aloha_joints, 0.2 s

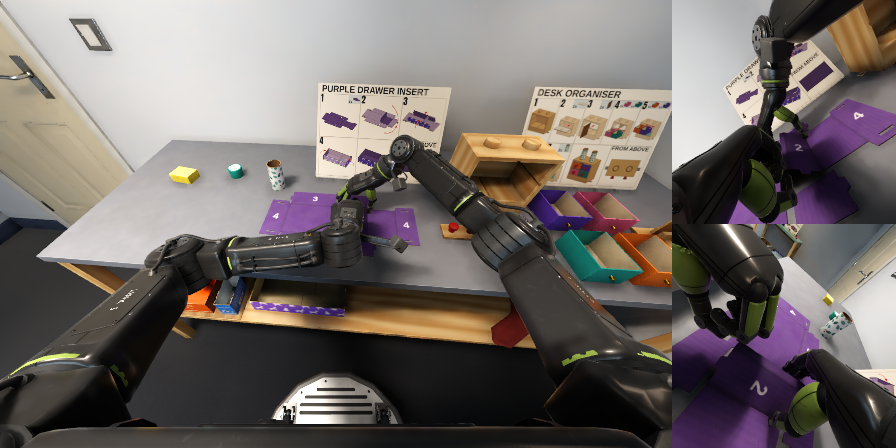R joints 69 17 -59 53 90 -75 -56, 593 -70 17, 0 0 -100, 13 99 0, 66, tips 12 16 126, 21 95 127, 4 99 125, -13 101 123, -28 102 104. L joints 61 14 -80 110 6 -90 78, 495 -49 48, 37 -6 -93, -92 12 -37, 0, tips 17 -30 106, 19 -31 83, 6 -43 74, -10 -40 67, -21 -39 60. Torso joints 311. Base. Head 0 48. Camera 97 -1 499, 67 0 -74, 0 -100 0
[1.071, 0.252, -1.400, 1.921, 0.108, -1.565, 1.356, 0.00, 0.017, -0.030, 0.106, 0.019, -0.031, 0.083, 0.006, -0.043, 0.074, -0.010, -0.040, 0.067, -0.021, -0.039, 0.060, 1.208, 0.305, -1.031, 0.929, 1.567, -1.310, -0.984, 0.69, 0.012, 0.016, 0.126, 0.021, 0.095, 0.127, 0.004, 0.099, 0.125, -0.013, 0.101, 0.123, -0.028, 0.102, 0.104, 0.311, 0.000, 0.000, 0.000, -0.001, 0.838]

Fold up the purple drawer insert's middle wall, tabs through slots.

[1.072, 0.250, -1.399, 1.918, 0.112, -1.564, 1.354, 0.00, 0.017, -0.030, 0.106, 0.019, -0.031, 0.083, 0.006, -0.044, 0.074, -0.010, -0.039, 0.066, -0.021, -0.039, 0.060, 1.180, 0.302, -1.027, 0.913, 1.576, -1.294, -1.011, 0.16, 0.017, 0.044, 0.119, 0.021, 0.071, 0.124, 0.004, 0.079, 0.124, -0.013, 0.101, 0.123, -0.028, 0.081, 0.110, 0.311, 0.000, 0.000, 0.002, -0.001, 0.838]
